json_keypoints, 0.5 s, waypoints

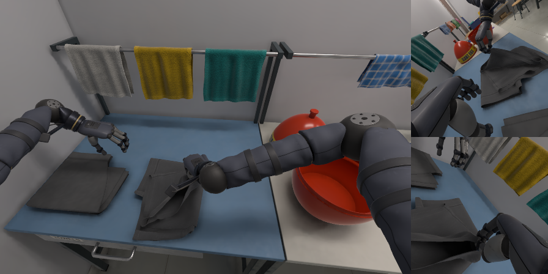R 503 50 895, 18 8 -98, 89 40 20, 0, tips 14 48 120, 19 58 126, 4 58 126, -12 50 121, -28 52 109. L 591 343 935, 2 -17 -98, -7 98 -17, 65, tips 15 -7 124, 21 -87 125, 4 -87 125, -13 -87 121, -27 -87 110. Base. Head 0 42. Camera 134 0 1416, 74 0 -67, 0 -100 0
{"right": {"points": [480.9, 40.6, 1012.7, 494.0, 45.9, 893.1, 511.9, 54.0, 897.1], "thumb": [14.1, 48.2, 120.3], "index": [18.8, 58.0, 126.1], "middle": [3.7, 57.5, 125.9], "ring": [-12.2, 50.5, 121.5], "little": [-27.7, 52.3, 109.0]}, "left": {"points": [589.3, 363.9, 1053.4, 588.3, 384.9, 927.8, 594.2, 301.2, 942.7], "thumb": [14.7, -6.6, 124.1], "index": [21.0, -86.7, 125.0], "middle": [3.9, -86.8, 125.3], "ring": [-12.9, -87.2, 121.5], "little": [-27.1, -86.8, 109.9]}, "base": [0.0, 0.0, 0.000], "head": [0.000, 0.734]}

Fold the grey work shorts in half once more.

{"right": {"points": [533.1, 96.9, 1036.0, 535.5, 98.4, 915.6, 552.0, 109.5, 917.7], "thumb": [19.2, 70.2, 108.3], "index": [19.4, 36.6, 116.9], "middle": [4.8, 48.0, 120.4], "ring": [-12.2, 50.4, 121.5]}, "left": {"points": [588.7, 380.7, 1078.9, 586.0, 410.5, 954.5, 594.5, 322.5, 965.0], "thumb": [14.7, -5.0, 124.1], "index": [21.0, -88.8, 125.0], "middle": [3.9, -88.8, 125.3], "ring": [-12.9, -88.8, 121.5], "little": [-27.5, -91.8, 108.6]}, "base": [-0.1, 0.0, 0.000]}
